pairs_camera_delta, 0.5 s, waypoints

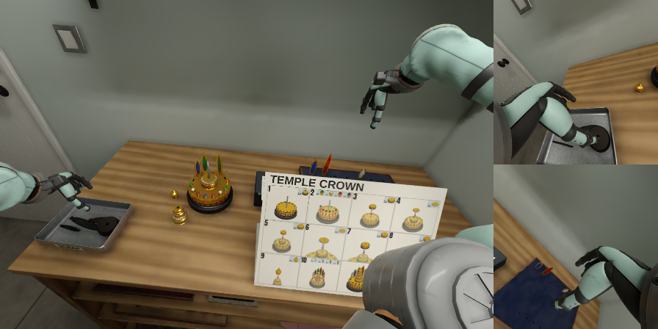R 322 -126 562, -6 77 63, 9 -63 77, 47, tips 13 -1 105, 13 80 105, 5 37 62. L -422 84 562, 29 63 72, 42 59 -68, 46, tips 13 1 104, 13 -80 105, 5 -37 62. Base. Head -35 35. Camera 594, 5 -77 -63

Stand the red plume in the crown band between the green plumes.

R: position x=+0 y=+0 z=+0 grip=+32 thumb thumb_x=-1 thumb_y=-9 thumb_z=-2 index index_x=+7 index_y=+10 index_z=-1 middle middle_x=+0 middle_y=+48 middle_z=+43 | L: position x=-1 y=+0 z=+0 rotation rx=+0.2 ry=+0.1 rz=+0.0 grip=+1 thumb thumb_x=+0 thumb_y=+0 thumb_z=+0 index index_x=+0 index_y=+0 index_z=+0 middle middle_x=+0 middle_y=+0 middle_z=+0 | base forward=+0 left=+0 turn_left=+0.0
